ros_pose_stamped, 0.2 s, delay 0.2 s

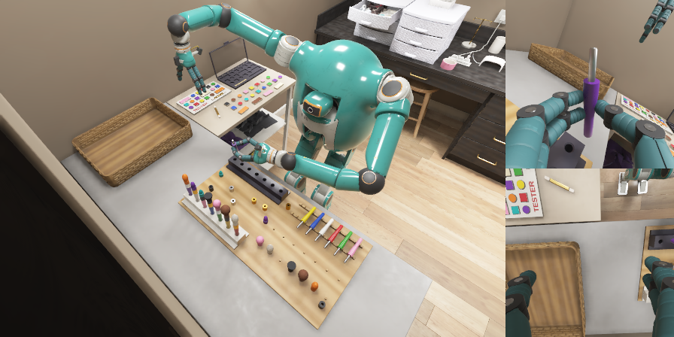R 416 -461 314, 0 0 -100, 0 100 0, 126, tips 0 -75 146, 12 74 147, -12 74 147. L 441 -179 141, 31 -95 -5, -87 -30 39, 9, tips 0 14 145, 12 -14 146, -12 -12 146. Base. Camera 982 425 955, -47 -45 -76, -67 74 -2
right_pose: {position: {x: 0.4160, y: -0.4609, z: 0.3140}, orientation: {x: 0.001, y: 1.000, z: 0.000, w: 0.000}}
right_gripper: {position: 0.1261}
right_thumb: {thumb_x: 0.0000, thumb_y: -0.0749, thumb_z: 0.1456}
right_index: {index_x: 0.0115, index_y: 0.0737, index_z: 0.1467}
right_middle: {middle_x: -0.0115, middle_y: 0.0737, middle_z: 0.1467}
left_pose: {position: {x: 0.4413, y: -0.1791, z: 0.1409}, orientation: {x: 0.660, y: -0.302, z: 0.464, w: 0.508}}
left_gripper: {position: 0.0094}
left_thumb: {thumb_x: 0.0000, thumb_y: 0.0136, thumb_z: 0.1448}
left_index: {index_x: 0.0115, index_y: -0.0139, index_z: 0.1463}
left_middle: {middle_x: -0.0115, middle_y: -0.0118, middle_z: 0.1462}
base: {forward: 0.0000, left: 0.0000, turn_left: 0.000}

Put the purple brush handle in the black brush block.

right_pose: {position: {x: 0.4159, y: -0.4609, z: 0.3136}, orientation: {x: 0.001, y: 1.000, z: 0.000, w: 0.000}}
right_index: {index_x: 0.0115, index_y: 0.0736, index_z: 0.1468}
right_middle: {middle_x: -0.0115, middle_y: 0.0736, middle_z: 0.1468}
left_pose: {position: {x: 0.4413, y: -0.1941, z: 0.1248}, orientation: {x: 0.637, y: -0.396, z: 0.523, w: 0.405}}
left_gripper: {position: 0.0000}
left_thumb: {thumb_x: 0.0000, thumb_y: -0.0063, thumb_z: 0.1344}
left_index: {index_x: 0.0115, index_y: 0.0026, index_z: 0.1395}
left_middle: {middle_x: -0.0115, middle_y: 0.0027, middle_z: 0.1397}
base: {forward: -0.0001, left: 0.0002, turn_left: 0.000}
